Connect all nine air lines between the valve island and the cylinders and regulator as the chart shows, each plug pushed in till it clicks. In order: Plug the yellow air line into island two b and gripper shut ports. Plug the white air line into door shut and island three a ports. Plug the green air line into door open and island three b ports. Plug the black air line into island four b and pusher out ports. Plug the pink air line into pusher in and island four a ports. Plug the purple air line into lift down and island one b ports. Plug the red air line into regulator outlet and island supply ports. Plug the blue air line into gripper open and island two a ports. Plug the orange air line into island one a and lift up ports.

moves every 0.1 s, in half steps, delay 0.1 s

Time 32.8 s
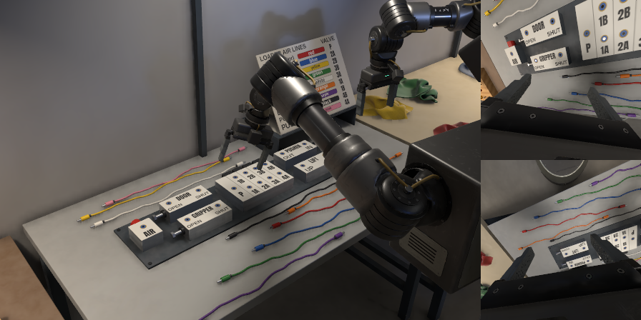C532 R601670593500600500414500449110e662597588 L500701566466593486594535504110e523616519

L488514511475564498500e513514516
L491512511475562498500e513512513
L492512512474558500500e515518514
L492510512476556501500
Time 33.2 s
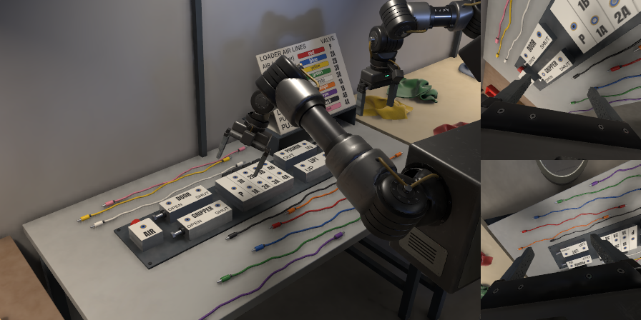C532 R601670593500600500414500449110e662597588 L497704569460591486583529452110e526619522

L493510510477552499500
L493508510477548499500e512510508
L495508508478544500500e510516511
L495508508479542499500
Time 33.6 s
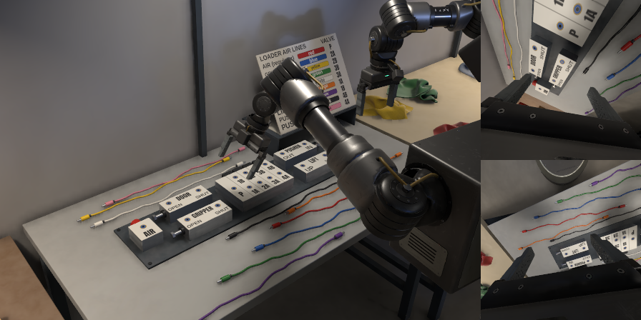C532 R601670593500600500414500449110e662597588 L496706571456588486561518423110e529621525

L495508508481538500500
L496506507484534499500
L497504505486530500500e507506507
L497502505487524501500
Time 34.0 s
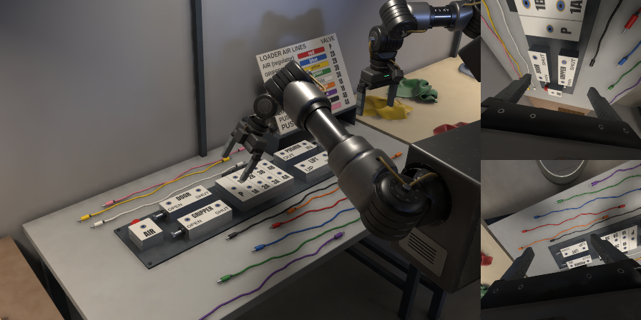C532 R601670593500600500414500449110e662597588 L495708572453587486542509410110e531622526

L497504505488520500500
L498502503491518499500e499506502
L499502502493514500500
L500502500494508501500
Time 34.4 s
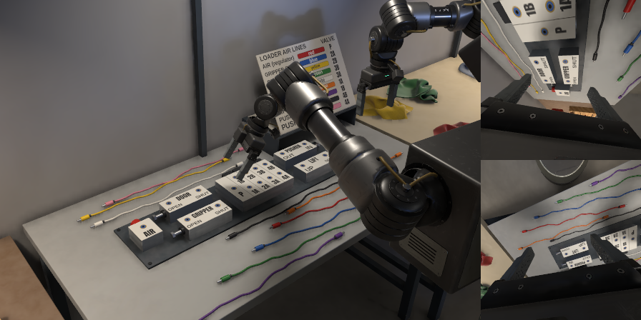C532 R601670593500600500414500449110e662597588 L495708573451586487529502404110e531624527

L500502500497504501500
hold
hold
L500498500
